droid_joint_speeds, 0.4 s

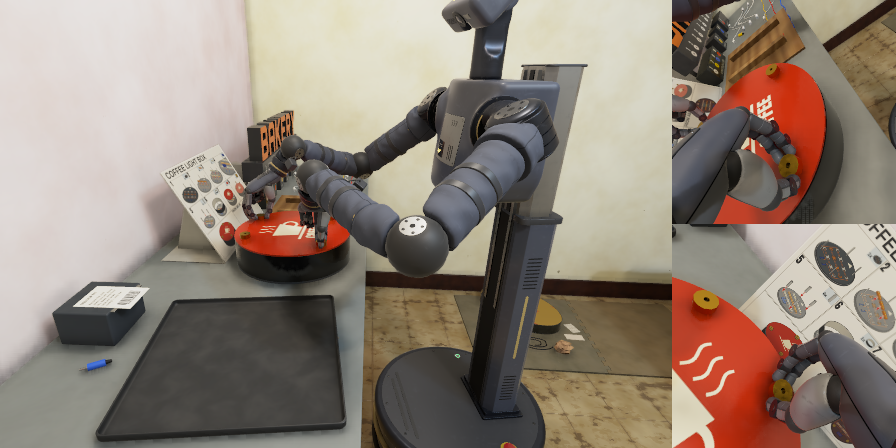R joints 42 32 -40 99 32 -79 32, 609 -173 99, 2 1 -100, 99 14 2, 18, tips 17 30 124, 23 62 124, 6 64 125, -10 41 56, -22 41 52. L joints 58 36 -68 108 85 -66 -30, 439 28 100, 0 -1 -100, 4 100 -1, 19, tips 14 -29 124, 24 -64 125, 6 -63 124, -10 -42 56, -22 -41 51. Torso joints 652. Base. Camera 482 927 504, -8 -92 -37, -100 9 0

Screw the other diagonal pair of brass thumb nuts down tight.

[0.07, -0.36, -0.10, -0.10, -0.78, -0.78, 1.19, 0.95, -0.002, -0.044, 0.014, 0.003, 0.011, 0.004, 0.001, 0.025, 0.012, 0.001, 0.000, -0.001, -0.002, 0.000, 0.001, 0.16, -0.32, -0.05, -0.52, 0.57, -0.63, -1.34, 0.94, -0.004, 0.039, 0.012, 0.002, -0.027, 0.007, 0.000, -0.012, 0.003, 0.001, 0.000, -0.001, -0.002, 0.000, 0.001, 0.000, 0.000, 0.000, 0.000]
